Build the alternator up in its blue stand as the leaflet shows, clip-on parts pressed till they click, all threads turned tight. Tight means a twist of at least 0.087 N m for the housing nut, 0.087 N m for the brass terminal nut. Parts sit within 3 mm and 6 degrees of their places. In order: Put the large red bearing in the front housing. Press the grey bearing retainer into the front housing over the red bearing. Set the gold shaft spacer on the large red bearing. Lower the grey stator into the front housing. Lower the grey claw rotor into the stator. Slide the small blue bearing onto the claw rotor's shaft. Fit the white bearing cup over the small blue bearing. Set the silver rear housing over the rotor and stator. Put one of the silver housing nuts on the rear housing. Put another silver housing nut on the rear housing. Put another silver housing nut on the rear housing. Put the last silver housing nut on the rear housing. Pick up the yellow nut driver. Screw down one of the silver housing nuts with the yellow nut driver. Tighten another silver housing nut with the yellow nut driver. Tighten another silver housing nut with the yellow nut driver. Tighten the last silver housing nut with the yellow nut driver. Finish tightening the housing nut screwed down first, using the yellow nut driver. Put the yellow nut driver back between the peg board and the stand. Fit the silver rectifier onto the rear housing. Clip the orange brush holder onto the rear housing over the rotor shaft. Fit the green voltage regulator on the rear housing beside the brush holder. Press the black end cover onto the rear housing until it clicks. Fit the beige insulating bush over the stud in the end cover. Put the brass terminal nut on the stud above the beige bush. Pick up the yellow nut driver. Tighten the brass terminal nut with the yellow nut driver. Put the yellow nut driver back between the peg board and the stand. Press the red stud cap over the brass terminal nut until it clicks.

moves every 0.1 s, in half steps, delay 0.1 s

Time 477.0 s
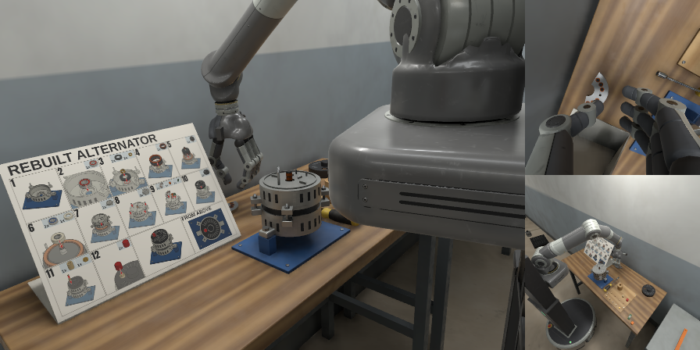C519 R475583502503600503593499464028t500473676i530525678m500524678r470525678e537452453

R476530510497512503500e503550522
R483528506497508503500e503540516
R490526503499506503500e499528511
R497520503
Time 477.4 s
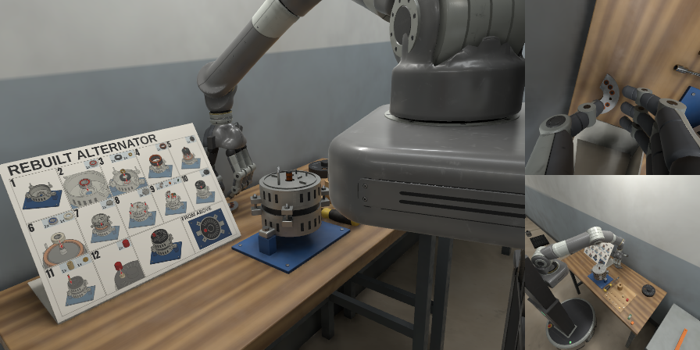C519 R470590504500600499590499456028t500473676i530525678m500525678r470525678e537464458

R498514501
R499510498
R500506500
hold
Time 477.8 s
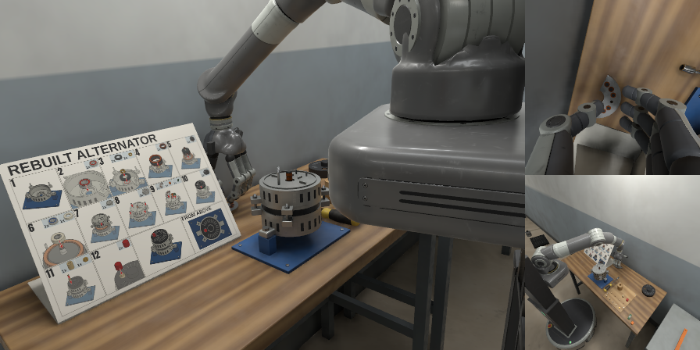C519 R470593504500600500589500455028t500473676i530525678m500525678r470525678e537466459

R500500500
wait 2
R500506500
R500512500
R499520498
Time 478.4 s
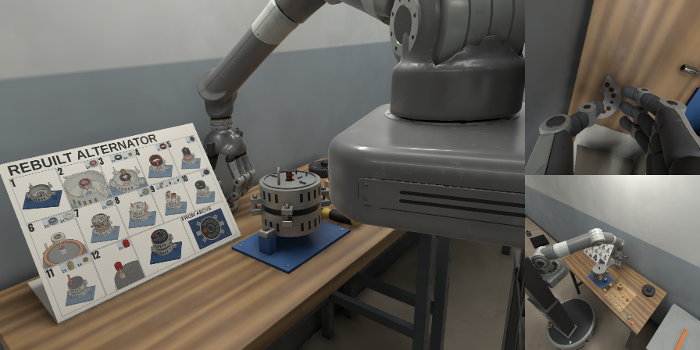C519 R470594504500600500589500455028t500473676i530525678m500525678r470525678e536467459

R499524498
R502524499
R500520500
R499514498
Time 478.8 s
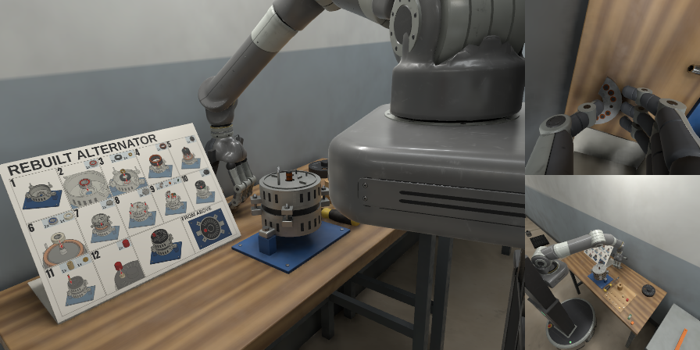C519 R470599504500600500589500455028t500473676i530525678m500525678r470525678e535471460

R499508498
hold
hold
hold
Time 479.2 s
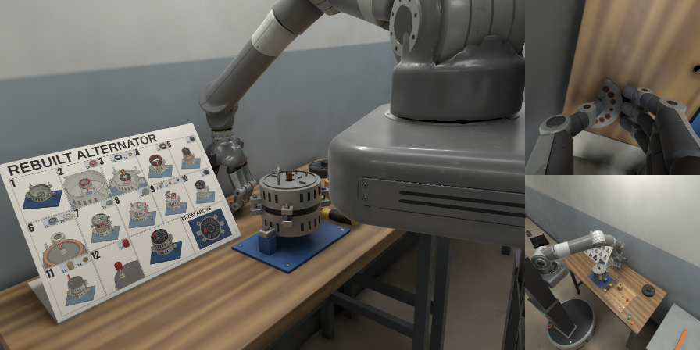C519 R470601504500600500589500455028t500473676i530525678m500525678r470525678e535472460

Rt500505500i500495500m500495500r500495500
hold
Rt500505500i500495500m500494500r500495500
Rt500500499i500494500m500500499r500495500
Rt500499500i500495500r500495500
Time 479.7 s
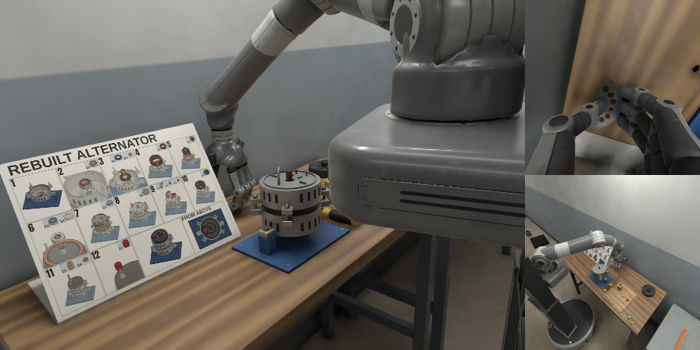C519 R470600504500600500589500455021t500477676i530520678m500521679r470520678e535471460

Ri500495500r500495500
Ri500494500r500495500
Ri500494500r500495500
Ri500494500m500501501r500495500
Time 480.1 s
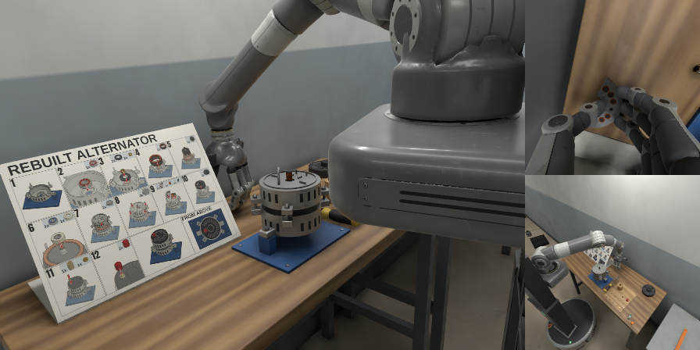C519 R470601504500600500589500455023t500476676i530514679m500522678r470514678e535471460

Ri500494500r500494500
Rt500502499i500498499r500499499
Rt500506498i500498498m500498499r500498498
Rt500509497i500496497m500496498r500497497
Rt500509497m500495498r500495498
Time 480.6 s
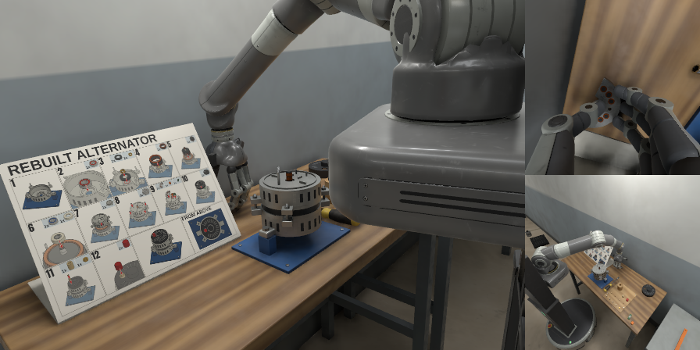C519 R470600504500600500589500455023t500477675i530510678m500523678r470512678e535471460

hold
Rt500506498m500499500r500496499
Rt500505499i500496499
Rt500506498i500496498
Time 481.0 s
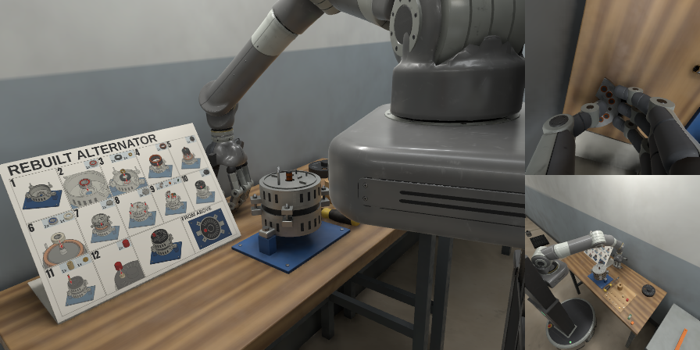C519 R470600504500600500589500455017t500479675i530511678m500519677r470512678e535471460

Rt500507498i500495498r500496498
Rt500506498i500497498r500497498
Rt500501499i500504499m500502500r500504499
Rt500496501i500511500m500505501r500511500
Rt500493501i500513500m500506501r500513500
Rt500492502r500510501
Rt500492502
